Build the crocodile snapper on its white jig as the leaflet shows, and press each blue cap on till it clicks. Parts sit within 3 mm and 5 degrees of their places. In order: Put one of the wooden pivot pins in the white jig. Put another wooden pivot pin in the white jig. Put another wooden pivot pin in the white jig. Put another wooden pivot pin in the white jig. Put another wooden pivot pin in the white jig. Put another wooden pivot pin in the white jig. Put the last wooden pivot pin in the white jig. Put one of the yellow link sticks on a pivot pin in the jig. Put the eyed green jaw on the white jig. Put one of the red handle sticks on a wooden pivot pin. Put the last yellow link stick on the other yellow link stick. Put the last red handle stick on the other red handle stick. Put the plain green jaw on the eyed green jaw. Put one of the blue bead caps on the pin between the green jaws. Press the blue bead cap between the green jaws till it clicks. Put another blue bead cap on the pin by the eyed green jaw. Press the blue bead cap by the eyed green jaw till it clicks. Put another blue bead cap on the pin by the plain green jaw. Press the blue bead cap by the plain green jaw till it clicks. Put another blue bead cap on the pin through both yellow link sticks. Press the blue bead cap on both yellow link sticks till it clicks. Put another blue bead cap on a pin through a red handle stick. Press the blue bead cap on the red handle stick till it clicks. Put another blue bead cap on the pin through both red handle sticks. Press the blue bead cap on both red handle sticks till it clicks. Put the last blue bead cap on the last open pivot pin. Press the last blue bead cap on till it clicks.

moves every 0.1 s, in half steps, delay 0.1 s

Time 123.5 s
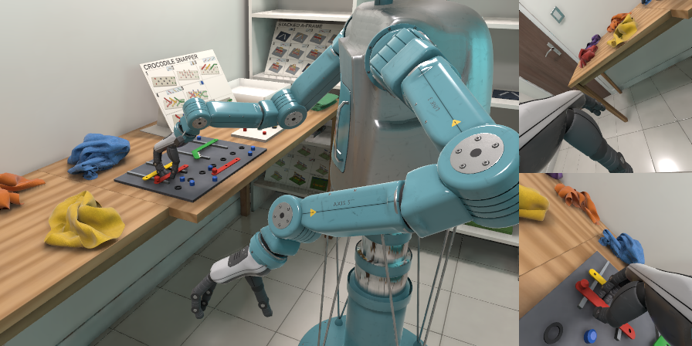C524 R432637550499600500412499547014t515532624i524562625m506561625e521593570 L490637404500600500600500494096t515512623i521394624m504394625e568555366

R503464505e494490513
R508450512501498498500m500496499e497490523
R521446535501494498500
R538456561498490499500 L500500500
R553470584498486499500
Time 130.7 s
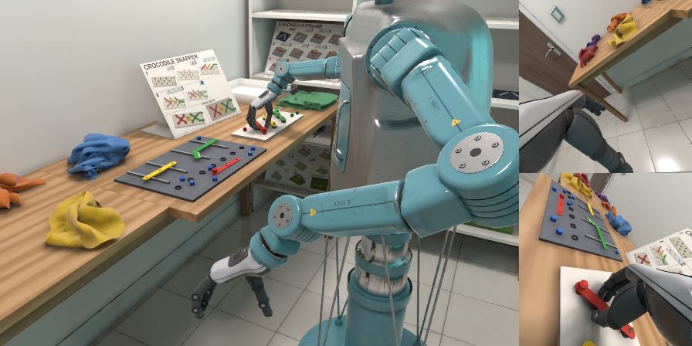C524 R500634659500600499405499469027t515526625i524568626m507568625e576570627 L490637404500600500600500494096t515512623i521394624m504394625e568555366

R478450470499504502500
R460452447500508500500e517472511
R445462428500514500500e506472512
R436476414500516500500
R432484409499518502500
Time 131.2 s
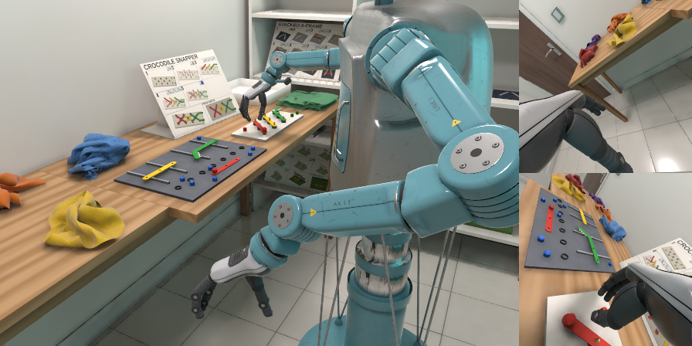C524 R490623647499600499403499477027t515526625i524568626m507568625e578563630 L490637404500600500600500494096t515512623i521394624m504394625e568555366

R431492408499520502500
R432498409499520502500
R432502409499522502500
R429502409499522502500
R428500408500522503500
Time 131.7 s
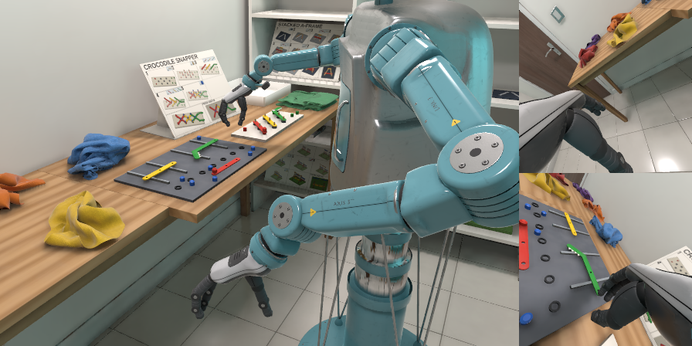C524 R473622623499600499400499495027t515526625i524568626m507568625e567567629 L490637404500600500600500494096t515512623i521394624m504394625e568555366

R429498409500524503500
R431498408500524503500
R431498408500522503500
R431500408502522501500
R429500409502522501500
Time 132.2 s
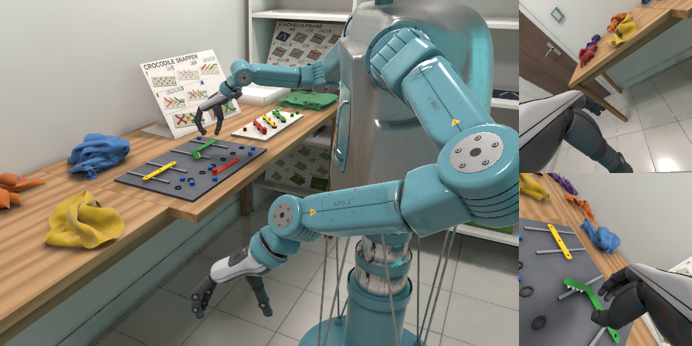C524 R456622601497600499401498513027t515526625i524568626m507568625e551581618 L490637404500600500600500494096t515512623i521394624m504394625e568555366

R431500408502522501500
R432500409502522501500
R432500409502520501500
R432502409500520503500
R434508410500518503500
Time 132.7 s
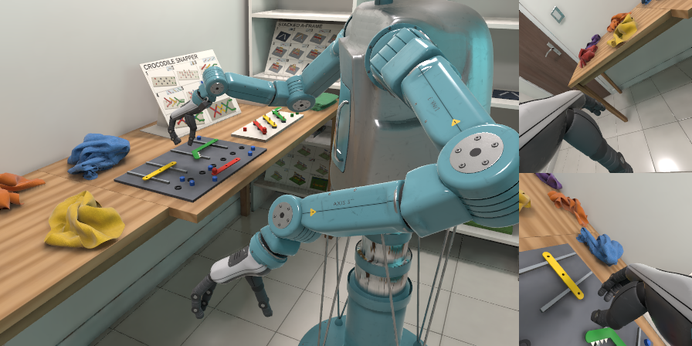C524 R436622575497600501406497534027t515526625i524568626m507568625e525589591 L490637404500600500600500494096t515512623i521394624m504394625e568555366

R439514417502516501500
R447518429500512500500
R457522445500510500500
R471526463
R482526478500504503500
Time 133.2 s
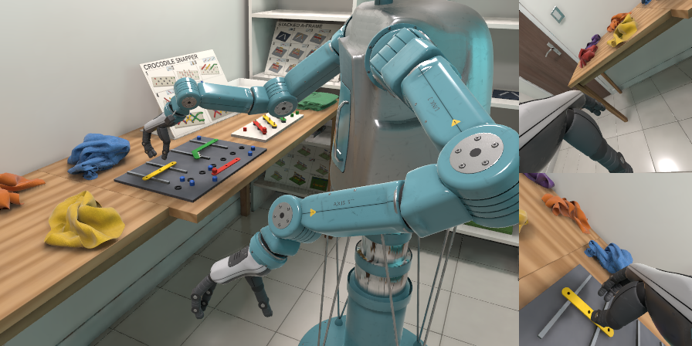C524 R422626556497600502411497546027t515526625i524568626m507568625e513585571 L490637404500600500600500494096t515512623i521394624m504394625e568555366

R493518489
hold
hold
hold
hold
hold
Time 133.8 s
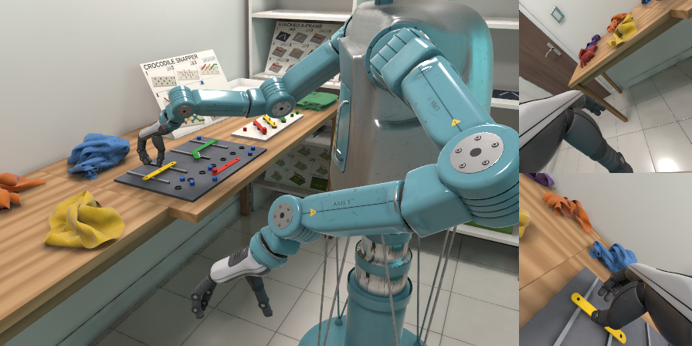C524 R421629554496600502412496547027t515526625i524568626m507568625e512585570 L490637404500600500600500494096t515512623i521394624m504394625e568555366

R500502503
hold
hold
hold
R498512499498500496500
R498524499496500492500
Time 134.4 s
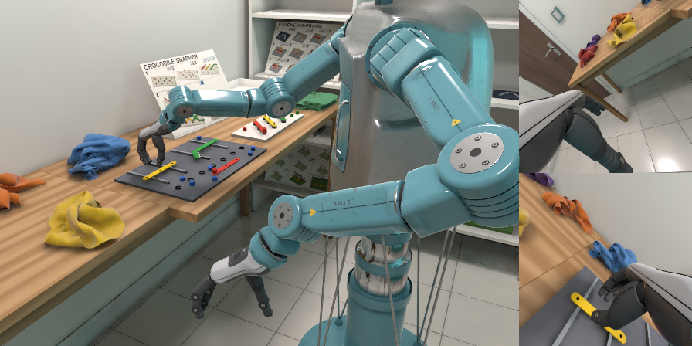C524 R421630555497600501412497547027t515526625i524568626m507568625e512585569 L490637404500600500600500494096t515512623i521394624m504394625e568555366

R498530499
R500530500
R500526500
R500518500
R500508500
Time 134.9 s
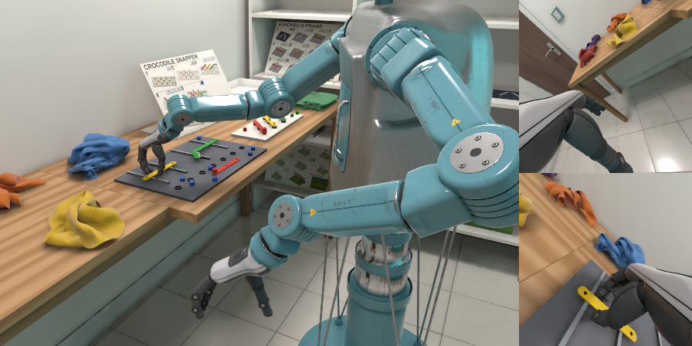C524 R420637554500600500412500547027t515526625i524568626m507568625e512584567 L490637404500600500600500494096t515512623i521394624m504394625e568555366

hold
hold
Rt500505500i500497500m500497500
Rt500507500i500494500m500495500
Rt500507500m500495500
Rt500506500i500494500m500494500
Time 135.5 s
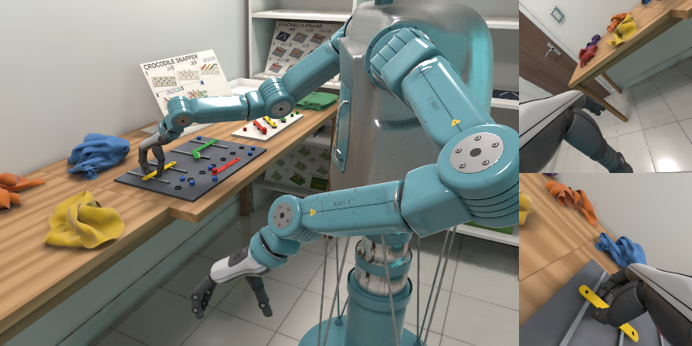C524 R421637554500600500412500547017t515532625i524563626m507564626e512585567 L490637404500600500600500494096t515512623i521394624m504394625e568555366

Rt500502500i500494500m500494500
Rt500504498i499498499m500499499
Rt501509497i499498498m500498498
Rt501512496i499498498
R500498500t501510497i499496499m499497498
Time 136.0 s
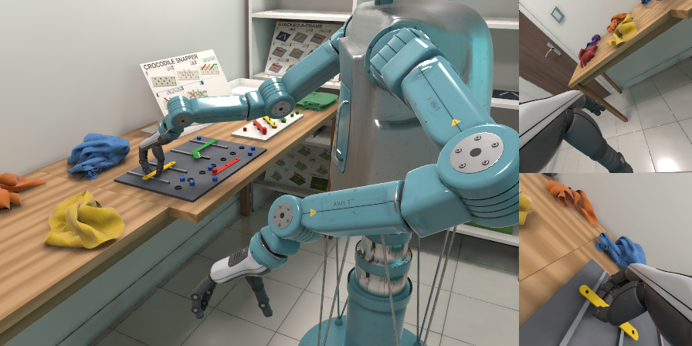C524 R421637554500600500412500547014t515533624i524562625m507562625e512585567 L490637404500600500600500494096t515512623i521394624m504394625e568555366

R500488500
R500474500t501508498m499495498
R505458507
R512448517500502500500
R527450543500506500500
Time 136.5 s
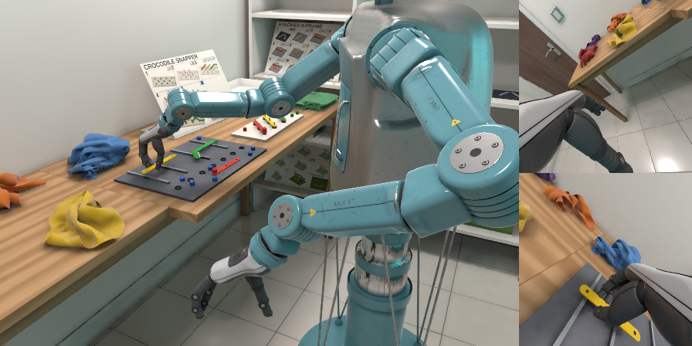C524 R422629556499600500412499547014t515533624i524562626m506562625e512585570 L490637404500600500600500494096t515512623i521394624m504394625e568555366

R544460569501510498500e530514565
R556476587500512497500m500497499
R560486595498514499500
R561494596500516500500
R564498596501518498500
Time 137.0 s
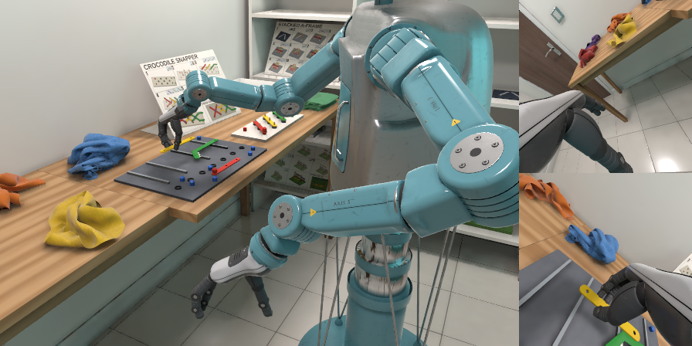C524 R435623578499600500418499557014t515533624i524562626m506562625e524590588 L490637404500600500600500494096t515512623i521394624m504394625e568555366

R564500596501518498500
R561500596500518500500
R561500596498518499500
R561500596500520497500e557492557
R561500596501520498500
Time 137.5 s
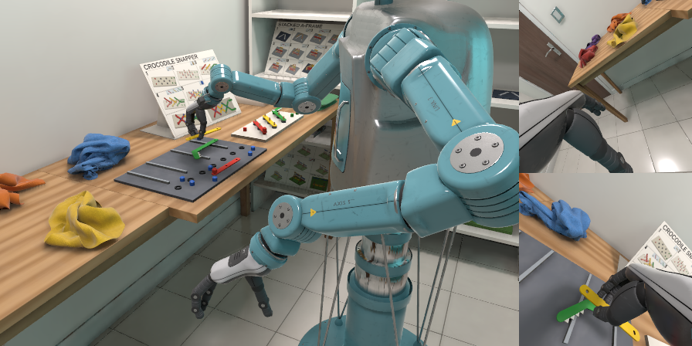C524 R452622603500600500428500570014t515533624i524562626m506562625e539591603 L490637404500600500600500494096t515512623i521394624m504394625e568555366

R563500594500520500500
R563500594500520500500
R561500596500520500500
R561502596501520498500t500508498
R563502594501518498500
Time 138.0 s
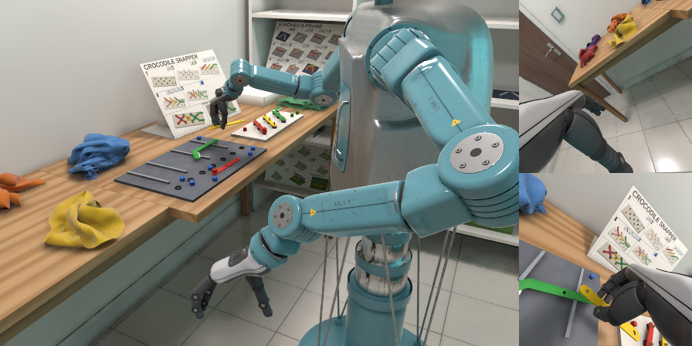C524 R468623628500600500442500581014t515533624i524562626m506562625e555587614 L490637404500600500600500494096t515512623i521394624m504394625e568555366

R563500594500518500500
R563500594500520500500
R561500596501520498500e547472525
R561500596501518498500
R563500594500516500500
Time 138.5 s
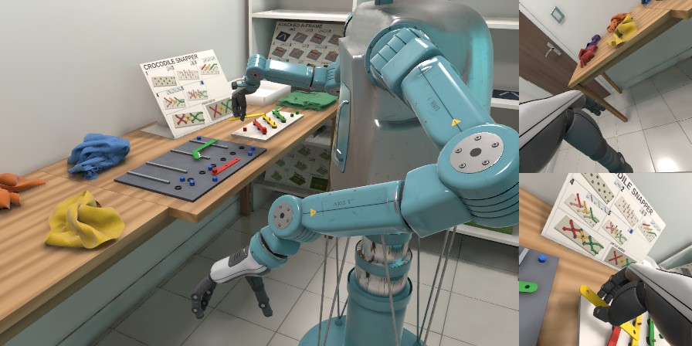C524 R483622650500600500455500589014t515533624i524562626m506562625e566582620 L490637404500600500600500494096t515512623i521394624m504394625e568555366

R563504594500516500500
R559508589501516498500
R556514584501514498500
R546518571501510498500
R537522556500508500500
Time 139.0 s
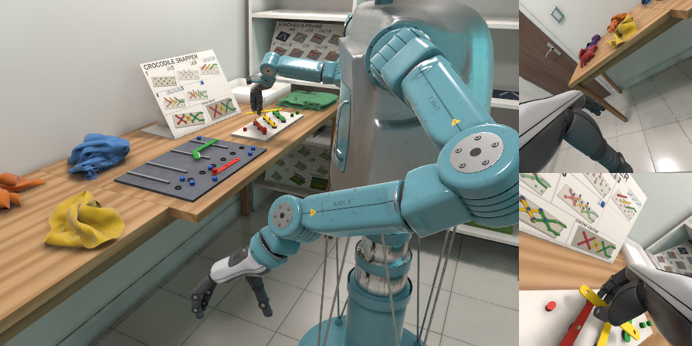C524 R498625674500600500467501595014t515533624i524562626m506562625e574578623 L490637404500600500600500494096t515512623i521394624m504394625e568555366

R524526534
R512528517502502501500
R503518505
hold
R498500499
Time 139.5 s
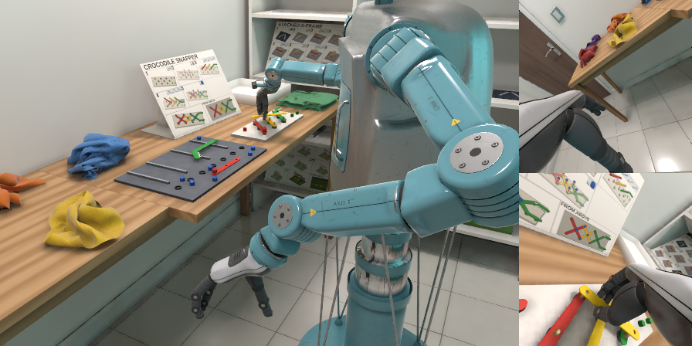C524 R503630680500600500470500595014t515533624i524562626m506562625e575579622 L490637404500600500600500494096t515512623i521394624m504394625e568555366

hold
hold
hold
Rt502508498i500495498
hold
hold
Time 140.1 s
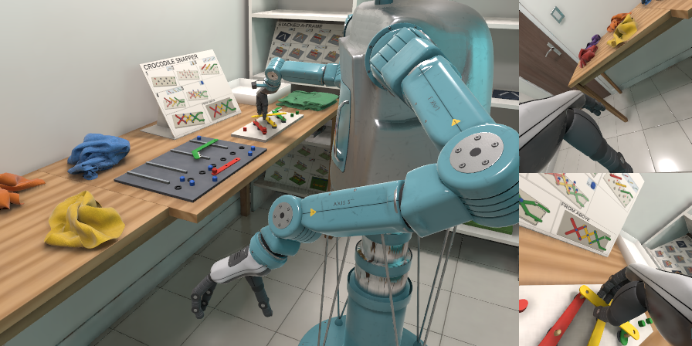C524 R502630680500600500470500595014t515533625i524562625m506562625e575579622 L490637404500600500600500494096t515512623i521394624m504394625e568555366

Ri499496499
hold
hold
hold
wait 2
R503506500502500501500
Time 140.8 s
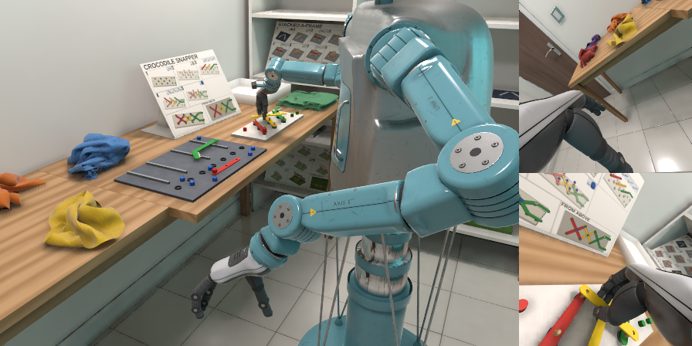C524 R502630680500600500470500595014t515533625i524562625m506562625e575579622 L490637404500600500600500494096t515512623i521394624m504394625e568555366

R504510498
R504508498502500501500
hold
R500502500
hold
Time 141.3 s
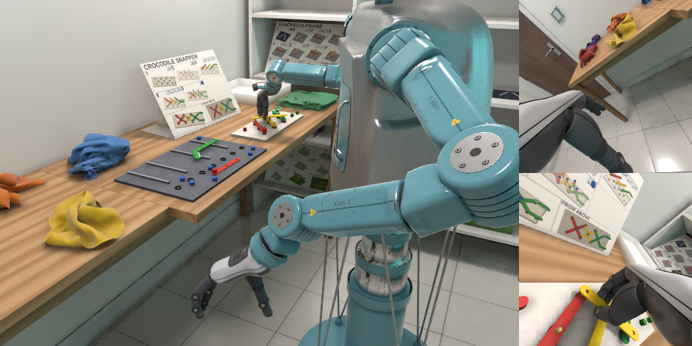C524 R503632680499600501470499595014t515533625i524562625m506562625e576580622 L490637404500600500600500494096t515512623i521394624m504394625e568555366

hold
R500500500501500498500
R500502500
R498506499
R498510499
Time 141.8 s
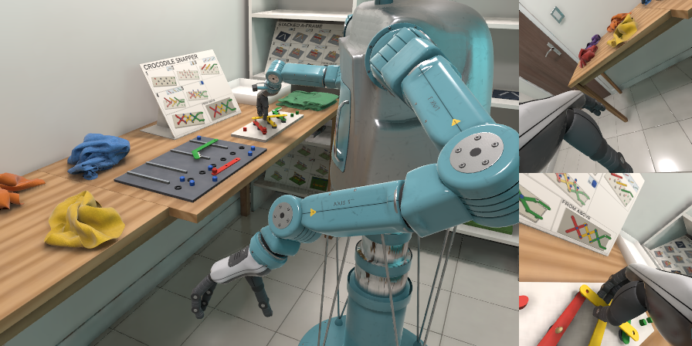C524 R503632680500600502470498595014t515533625i524562625m506562625e576580622 L490637404500600500600500494096t515512623i521394624m504394625e568555366

R500512500
R500512500501502498500
R500512500
R500510500
R500506500
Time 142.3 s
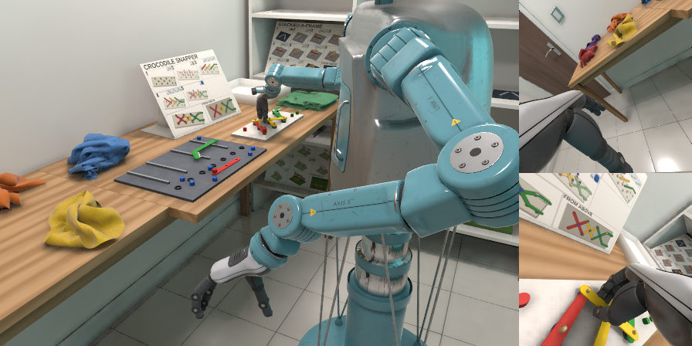C524 R503635680500600502471498596014t515533625i524562625m506562625e575581621 L490637404500600500600500494096t515512623i521394624m504394625e568555366

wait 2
Rt501504499i500498499m500498499
Rt501500500i500500501m500499500
Rt500499500i500501500m500501500
Rt500498500i500502500m500502500
Rt500498500m500503500
Rt500497500i500503500m500503500
Rt500495500i500504500m500504500
Rm500502500
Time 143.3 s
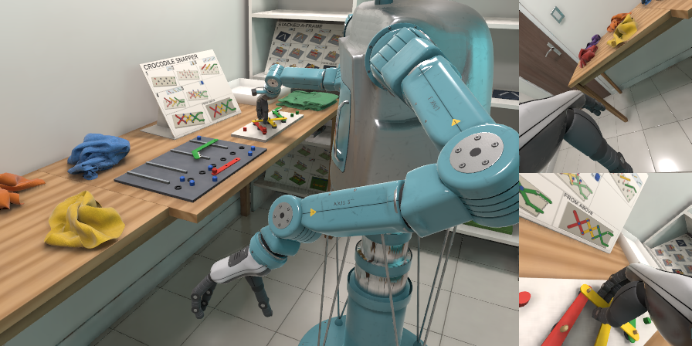C524 R503636680500600502471498596021t515529625i524565625m506566625e575581621 L490637404500600500600500494096t515512623i521394624m504394625e568555366

hold
hold
R500494500
R500482500
R500466500
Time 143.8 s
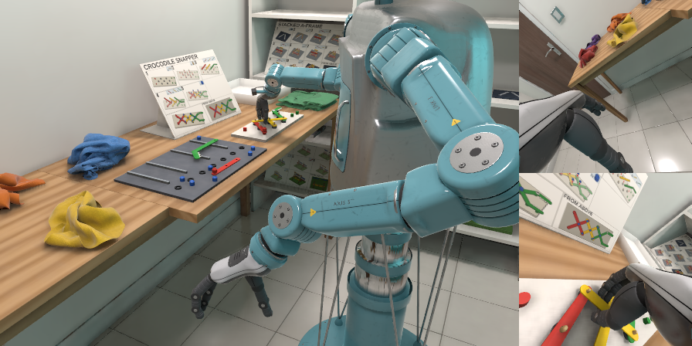C524 R503634680500600502471498596027t515526625i524568625m506567625e575581621 L490637404500600500600500494096t515512623i521394624m504394625e568555366

R500452497e511478514
R495442483
R489436466
R483444445
R478466428
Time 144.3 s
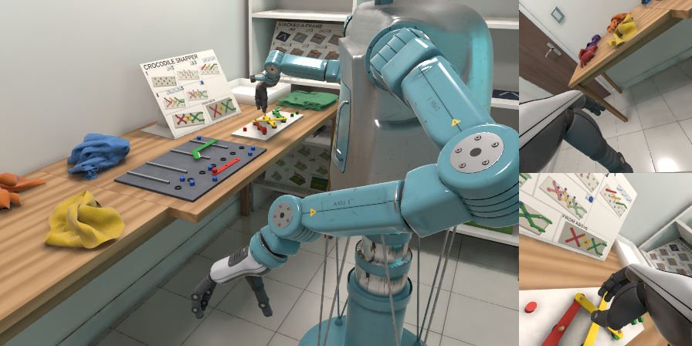C524 R501619673500600503471498596027t515526625i524568626m506567625e577577623 L490637404500600500600500494096t515512623i521394624m504394625e568555366

R479488424
R480498430
R485500449
R492500475
hold
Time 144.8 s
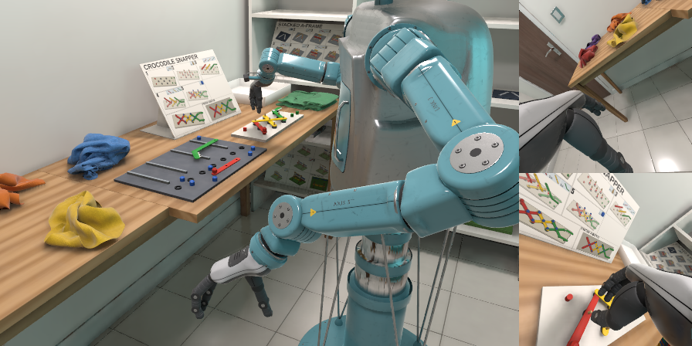C524 R497618658500600503471498596027t515526625i524568626m506567625e576580622 L490637404500600500600500494096t515512623i521394624m504394625e568555366

hold
hold
Rt500496500i499506501m500497498
Rt500485502i497518503m499484486
Rt500472501i495527501m499479470
Rt500468498i493529497m500482460
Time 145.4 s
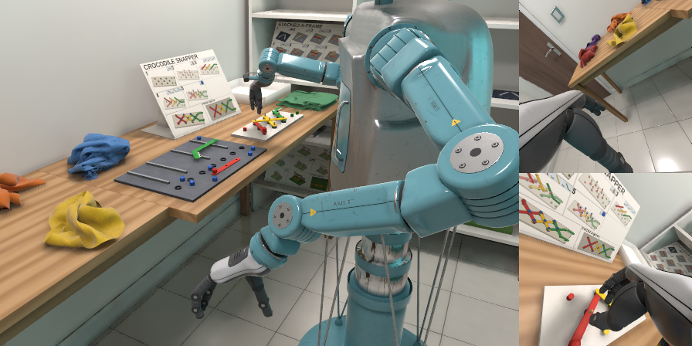C524 R497618658500600502471498596043t515511627i521586628m505551609e576580622 L490637404500600500600500494096t515512623i521394624m504394625e568555366

Rt500477496i494519495m501492467
Ri496510497m501497484
Rm501499494
Rm500500496
Rm500501497
